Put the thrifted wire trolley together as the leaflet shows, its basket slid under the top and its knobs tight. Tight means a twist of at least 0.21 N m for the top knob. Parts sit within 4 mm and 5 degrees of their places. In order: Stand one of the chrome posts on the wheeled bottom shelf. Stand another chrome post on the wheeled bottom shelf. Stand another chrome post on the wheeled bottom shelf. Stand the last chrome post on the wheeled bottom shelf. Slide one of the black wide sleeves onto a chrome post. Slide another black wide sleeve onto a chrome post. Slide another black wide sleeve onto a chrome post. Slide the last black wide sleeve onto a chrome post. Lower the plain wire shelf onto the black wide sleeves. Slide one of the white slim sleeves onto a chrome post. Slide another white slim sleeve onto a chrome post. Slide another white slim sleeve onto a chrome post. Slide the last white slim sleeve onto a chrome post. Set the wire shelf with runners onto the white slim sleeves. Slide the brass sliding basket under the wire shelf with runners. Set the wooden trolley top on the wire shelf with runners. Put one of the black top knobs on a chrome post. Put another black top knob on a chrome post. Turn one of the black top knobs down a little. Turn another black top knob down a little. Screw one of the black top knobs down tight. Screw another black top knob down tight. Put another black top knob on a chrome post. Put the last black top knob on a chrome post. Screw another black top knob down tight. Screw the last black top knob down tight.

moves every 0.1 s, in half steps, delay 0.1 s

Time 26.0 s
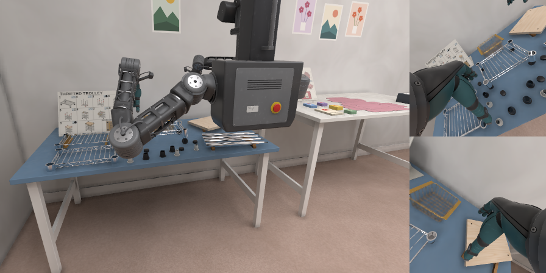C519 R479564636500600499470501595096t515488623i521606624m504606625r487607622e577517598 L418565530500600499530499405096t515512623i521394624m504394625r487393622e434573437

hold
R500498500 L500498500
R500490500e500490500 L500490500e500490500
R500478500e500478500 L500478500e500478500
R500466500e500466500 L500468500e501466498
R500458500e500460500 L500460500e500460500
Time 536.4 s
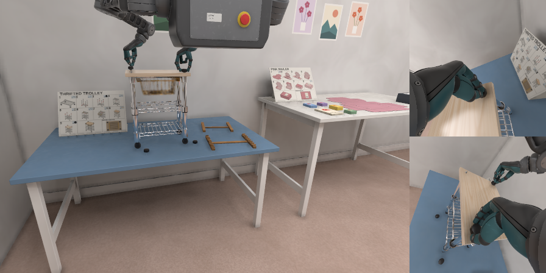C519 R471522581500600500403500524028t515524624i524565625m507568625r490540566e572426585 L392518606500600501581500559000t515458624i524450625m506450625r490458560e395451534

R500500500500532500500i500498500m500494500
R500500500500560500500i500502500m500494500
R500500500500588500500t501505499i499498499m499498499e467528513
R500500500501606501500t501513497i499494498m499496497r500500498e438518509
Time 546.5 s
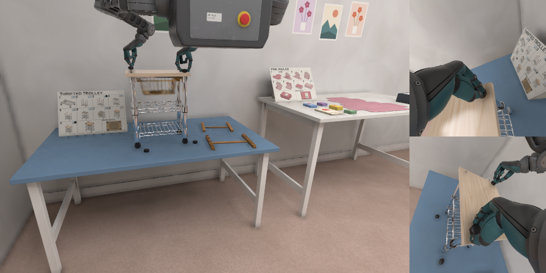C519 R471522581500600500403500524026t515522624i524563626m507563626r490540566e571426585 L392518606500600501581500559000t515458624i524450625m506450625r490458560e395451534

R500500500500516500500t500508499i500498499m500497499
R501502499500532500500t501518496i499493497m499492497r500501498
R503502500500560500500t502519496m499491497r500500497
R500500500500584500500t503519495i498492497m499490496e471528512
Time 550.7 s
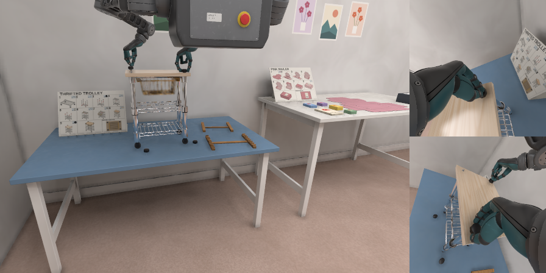C519 R471522581500600500404500529028t516525625i524567626m507568625r490541566e573429586 L392518606500600501581500559000t515458624i524450625m506450625r490458560e395451534

R500500500500502500500i500494500m500494500
Ri500494500m500499500
R501500499500504500500t500508499i500497499m499497499
R501500499500516500500t501520495i499494497m499493496r500500498e499504501
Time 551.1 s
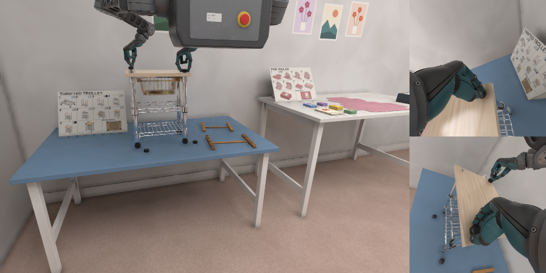C519 R471522581500600500405500530026t515522625i524562626m507563626r490541566e573429586 L392518606500600501581500559000t515458624i524450625m506450625r490458560e395451534

R500500500500532500500t502524494i498492497m499491496r500500497
R500500500500560500500t502521494i498491497
R500498500500582500500i498489497m500489496r500500497e462518509
R500498500501580501500t503522493i498488496m500488495r500500497
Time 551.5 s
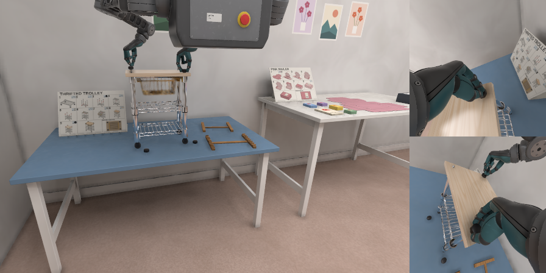C519 R471523581501600500414501550022t514526624i524562626m506564625r490541563e572432587 L392518606500600501581500559000t515458624i524450625m506450625r490458560e395451534

R499498501501566501500t503524492i498487495m500487494
R499498501501558501500t504526491i498486495m499486494r500500497e448504499
R500498500500556500500t504528491i497485495m499485494
R499498499500556500500r500501497
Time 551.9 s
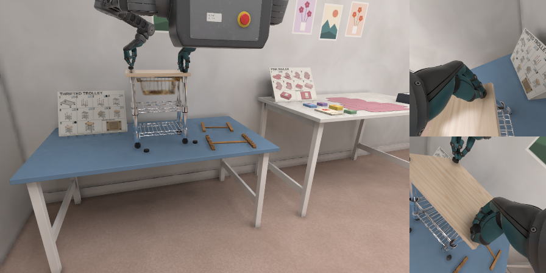C519 R471523581500600500448500585021t514526624i524562625m506563625r490541560e562434588 L392518606500600501581500559000t515458624i524450625m506450625r490458560e395451534

R500498500500556500500t504528490
R500498500501556499500i498485494r500501498e449506495
R500498500501554499500
R499498499500554500500
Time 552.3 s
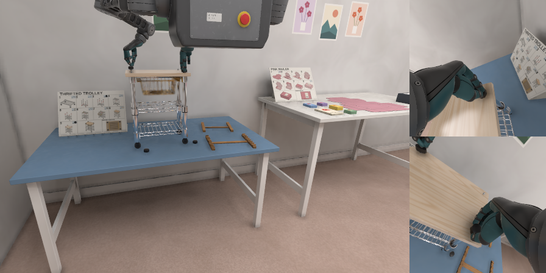C519 R471523581500600500484500599021t515526624i524562626m506563626r490542557e553436588 L392518606500600500581500559000t515458624i524450625m506450625r490458560e395451534

R500498500500554500500r499501499e460512494
R500498500500556500500
R500498500501554499500
R500498500500544500500
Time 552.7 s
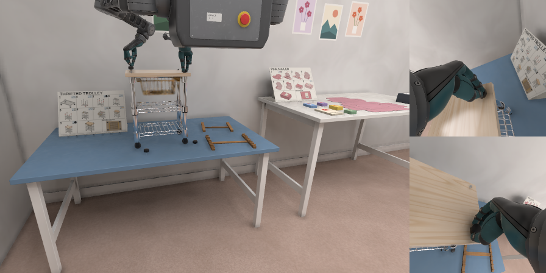C519 R471523581500600500522500598021t514526624i524561625m506563626r489543556e544438586 L392518606500600500581500559000t515458624i524450625m506450625r490458560e395451534

R500498500500530500500
R500498500500516500500
hold
hold
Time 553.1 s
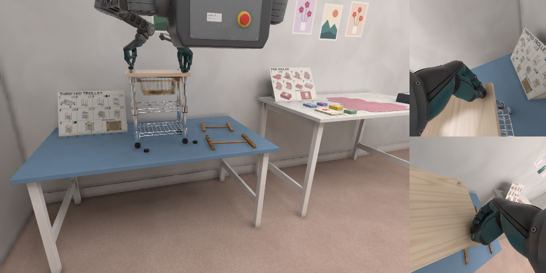C519 R471523581500600500544500590021t514527624i524561625m506563626r489543556e540441586 L392518606500600501581500559000t515458624i524450625m506450625r490458560e395451534

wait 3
R500496500t506528490m500485493
hold
hold
R499496499500498500500t502515497i498492498m499492497
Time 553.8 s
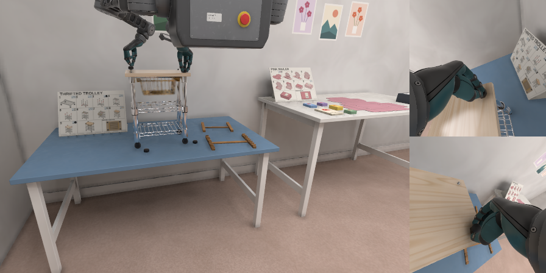C519 R471523581500600500544500590021t515526624i525561625m506563626r489543556e540441586 L392518606500600501581500559000t515458624i524450625m506450625r490458560e395451534

R499496499500496500500t499500500i500499500m499500500
R500496500500492500500t499498500i500502500m500502500
R500498500500482500500t500496500i500504500m500504500e508486499
R500498500500446500500t500493499i500510499m500509499r500499502
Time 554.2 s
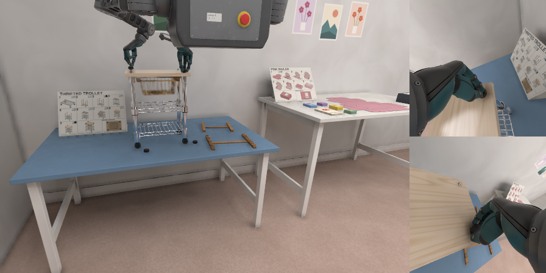C519 R471522581500600500541500591025t514525625i525563626m506565626r489543556e540441586 L392518606500600501581500559000t515458624i524450625m506450625r490458560e395451534

R500500500500408500500t500494500i499510499m500508499r501498506e566468510
R501502501500384500500t500499500i499507499r501497507
R500502500499378499500t501502500i499501500m500501500r501498506e603476511
R500500500499378499500m500499500r500500505
